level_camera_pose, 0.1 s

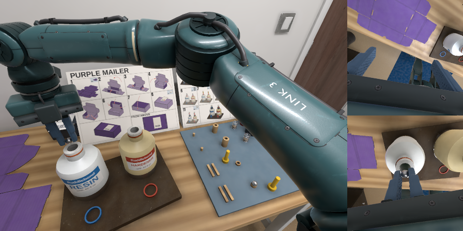R -257 267 271, -1 100 -1, 86 2 52, 15. L -542 66 133, 0 100 0, 88 0 47, 110. Base. Head -19 36. Camera 489, 0 59 80, 100 0 0
R436567318499600499586502552015 L365516283500600500588500547110 B500500500 E500500

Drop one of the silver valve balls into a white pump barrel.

R436567318499600499586502552013 E501500
